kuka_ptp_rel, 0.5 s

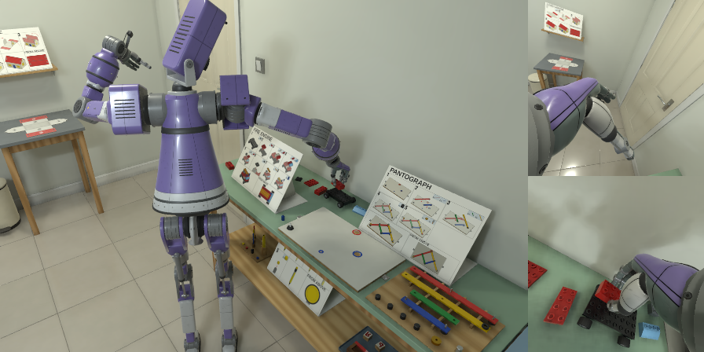R joints -43 66 21 83 -148 36 -100, 205 -669 69, 0 1 -100, 42 -91 -1, 26, tips 14 27 124, 24 68 125, 6 68 125, -10 43 56. L joints 79 47 -21 110 57 -95 89, 530 226 581, 41 -64 -65, -81 -58 6, 96, tips 15 12 123, 21 -106 124, 4 -106 125, -13 -107 122. Torso joints 520. Base. Camera -1324 -158 981, 87 -9 -48, -10 -99 -1

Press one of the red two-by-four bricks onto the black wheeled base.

R: PTP_REL {A1 1.81, A2 -0.65, A3 -1.86, A4 -1.18, A5 -1.74, A6 -0.94, A7 0.50}
R: GRIP(10.9)
